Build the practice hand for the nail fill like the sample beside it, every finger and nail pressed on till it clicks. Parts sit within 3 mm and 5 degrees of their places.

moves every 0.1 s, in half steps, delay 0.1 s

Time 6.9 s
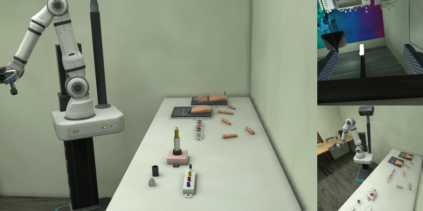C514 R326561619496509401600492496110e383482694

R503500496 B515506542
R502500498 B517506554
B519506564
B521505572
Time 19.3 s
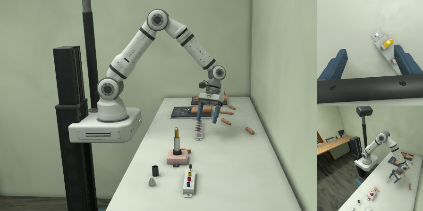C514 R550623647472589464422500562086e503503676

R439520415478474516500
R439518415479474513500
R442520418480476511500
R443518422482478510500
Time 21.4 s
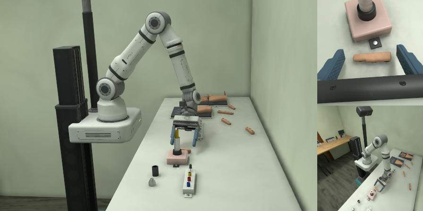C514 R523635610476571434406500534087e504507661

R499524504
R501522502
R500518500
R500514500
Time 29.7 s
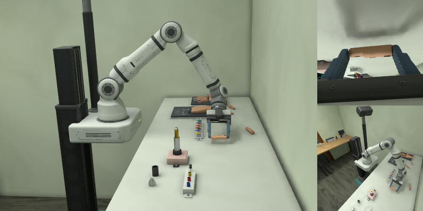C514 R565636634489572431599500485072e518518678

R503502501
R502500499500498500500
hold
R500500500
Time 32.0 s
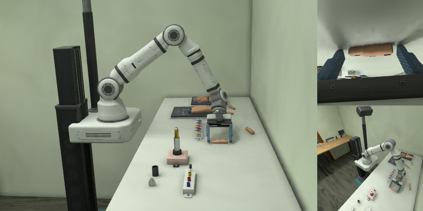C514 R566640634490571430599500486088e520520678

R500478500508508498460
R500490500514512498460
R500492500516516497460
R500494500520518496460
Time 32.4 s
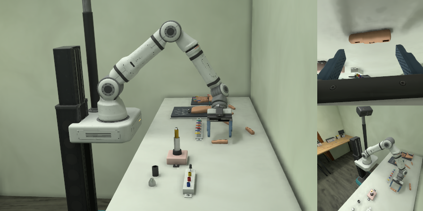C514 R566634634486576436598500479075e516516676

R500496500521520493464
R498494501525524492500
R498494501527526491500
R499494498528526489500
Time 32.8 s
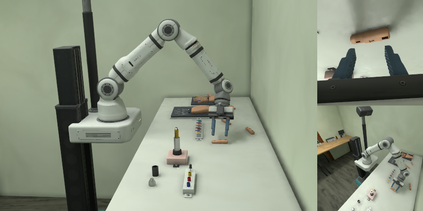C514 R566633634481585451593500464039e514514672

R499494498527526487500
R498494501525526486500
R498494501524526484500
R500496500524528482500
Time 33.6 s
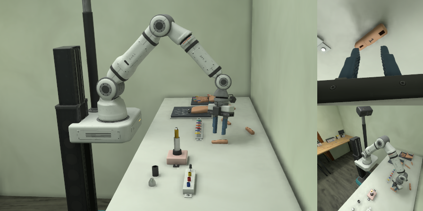C514 R565631634491599486574497433035e507509663

R498494501500530475500
R498496501497528472500
R498496501494526470500
R496496501494522470500
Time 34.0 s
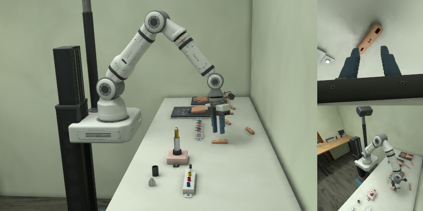C514 R565630634506599488557487419035e501504662

R496494501496520468500
R496496501500522468500
R498498501505524469500
R498498501507524470500
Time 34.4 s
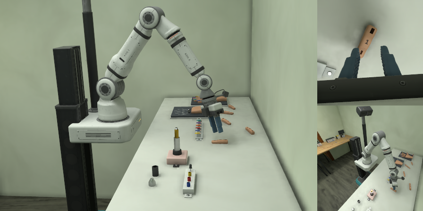C514 R565629634525595483539474411035e496500664

R496498499510524472500
R496500501512524471500
R496500501513522470500
R496500501515522470500
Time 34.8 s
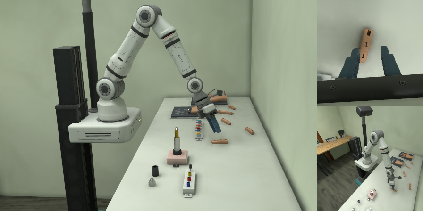C514 R564629634542589483517474405035e493498663

R496500501516520472500
R496502501515516470500
R496502499517512469500
R494502500518506471500
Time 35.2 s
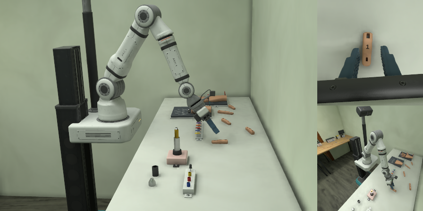C514 R563629635560579486497485401035e492499659

R494502502517504474500
R495502504513504477500
R494502502510506480500
R496504501505506484500
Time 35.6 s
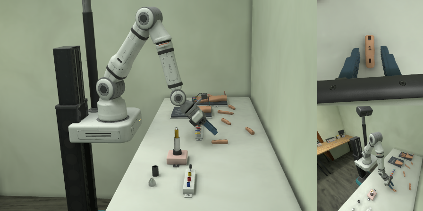C514 R562630635573568492491497400035e494502654

R496506499503506489500
R496504501501506491500
R496504499
R496504501
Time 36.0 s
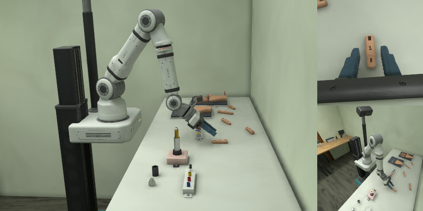C514 R561631635578562490487500401035e496504652

R498502501499502498500
hold
R500500500500500500500
hold
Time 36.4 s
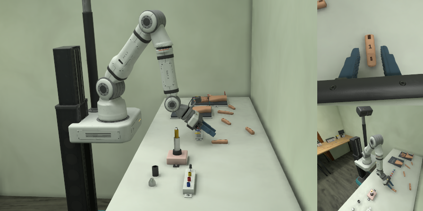C514 R561631635578561489486500401035e497504652

hold
R508504499500498500500
R516510499
R522518497500496500500
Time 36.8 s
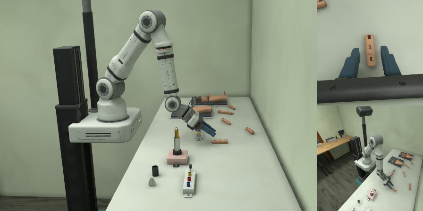C514 R562632635578562490487500401035e498505652

R525520498
R528520495
R527520498
R522518497
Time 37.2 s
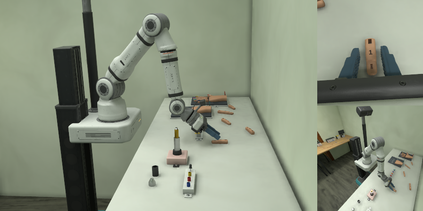C514 R567636634578562491488500401035e502510650

R518514498
R515510499
R508506499
R504502499
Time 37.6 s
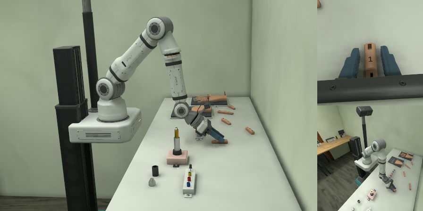C514 R571639634578562491488500401035e505512650

hold
hold
R500500500500500500465
hold
hold
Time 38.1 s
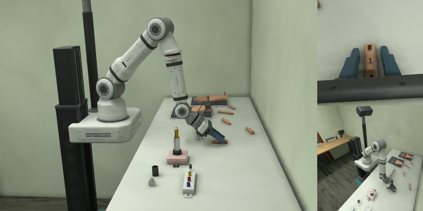C514 R571639634578562491488500401031e505512650

hold
hold
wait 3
R498490501
R498480501
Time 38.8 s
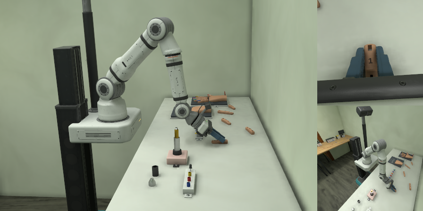C514 R571639634578562491488500401019e505512650

R499468503
R499460503
R500446506500502500500
R498436513500506500500
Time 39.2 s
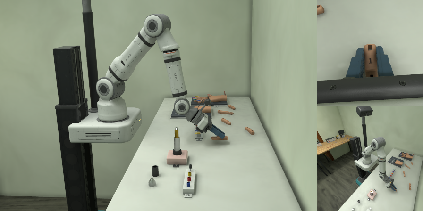C514 R571632634578562491488500401019e499505654

R496428527499510498500
R493428544499510498500
R490436566499512498500
R488448586502514499500
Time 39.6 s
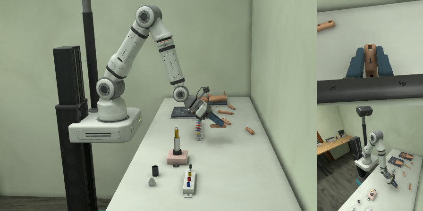C514 R570618641578561485482500402019e489495666

R485468602504516499500
R485486608504518501500
R485496610503520501500
R485500610503520501500
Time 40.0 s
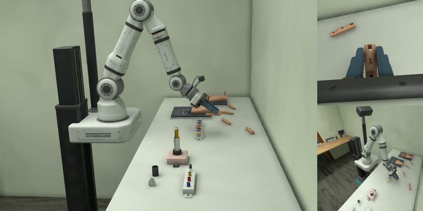C514 R567612662576561477470502405019e484491681

R483502611500522500500
R483500609500522500500
R483500609500524500500
R483500609500524500500
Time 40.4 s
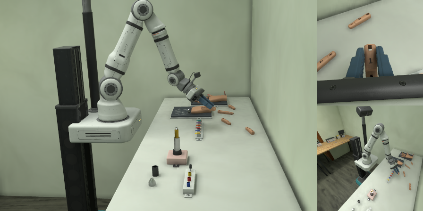C514 R563612684571561466456501410019e484491697

R485502608500526500500
R485502608500526500500
R483502609500526500500
R483500609500526500500
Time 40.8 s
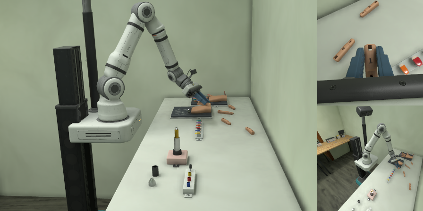C514 R560612707564561453440501420019e484495713

R483500609503526501500
R483500609503524501500
R483500609501524502500
R483502609499522503500
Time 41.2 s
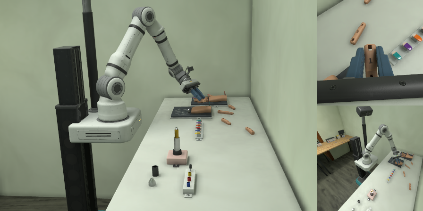C514 R556612729554561442427501432019e485502727

R483502609501522502500
R483500609500520500500
R485504608500518500500
R485512604500516500500
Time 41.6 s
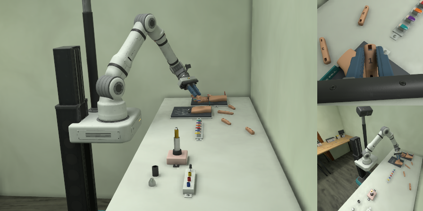C514 R553612752544561434417500444019e485512741

R486524591502514499500
R488532580502512499500
R491538562502508499500
R493542549500506500500
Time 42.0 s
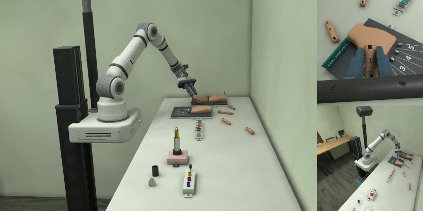C514 R550617770538561431412500452019e487524752

R495538531500504500500
R497534522
R500524513
R500516506
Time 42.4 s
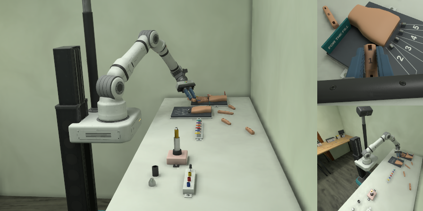C514 R549625777536561430411500454019e488531757

R499510503
R499506503
hold
hold
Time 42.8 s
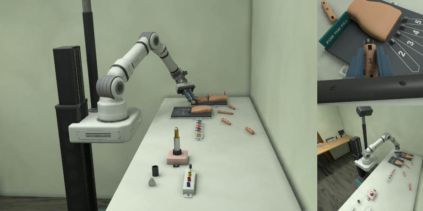C514 R549627778536561430411500454019e488532758

hold
R506502492500502500500
R510504484
R515506476
R515504476
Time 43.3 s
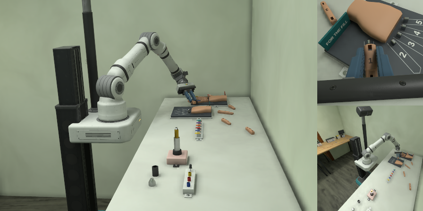C514 R550628775535561430411500455019e490532757

R515506476498502501500
R512508479
R510510484
R505508490
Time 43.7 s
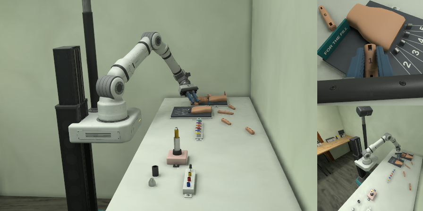C514 R553629771535561429410499456019e492532755

R503508495
R502506499
R500506500
R500508500
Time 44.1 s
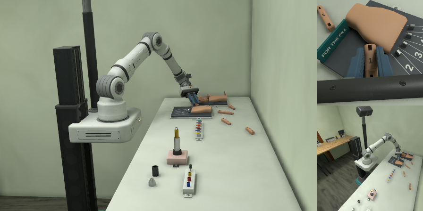C514 R554631770535561429410499456019e492533755

R500510500
R500514500
R499518498
R499512498
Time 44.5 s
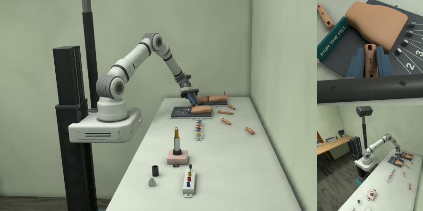C514 R554633770535561429410499456019e493535756

R499510498
R500512500
R500516500
R502520499
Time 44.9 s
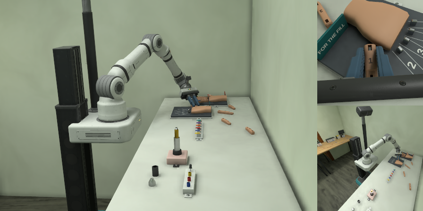C514 R554634770535560428410500456020e493536757

R502522499
R501524497
R501524497
R501526497
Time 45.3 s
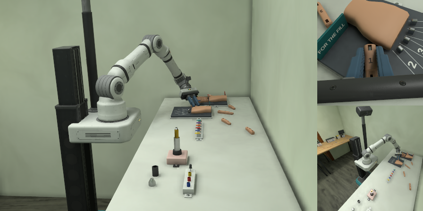C514 R554634770535560428410500456019e493536757

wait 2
R501524497
R501520497
R501516497
R501510497
R501506497
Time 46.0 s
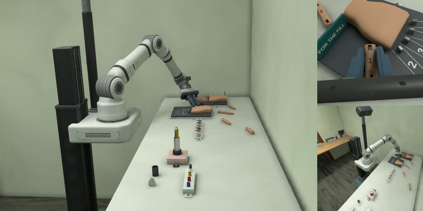C514 R554634770535560428410500456019e493536757

R501502497
R501500497
R499496498
hold
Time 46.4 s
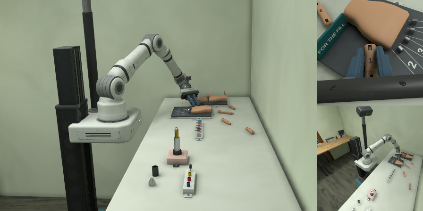C514 R554634770535561429410500456019e493535756

R499494498
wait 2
R499494498500500500510
R499494498500500500508
hold
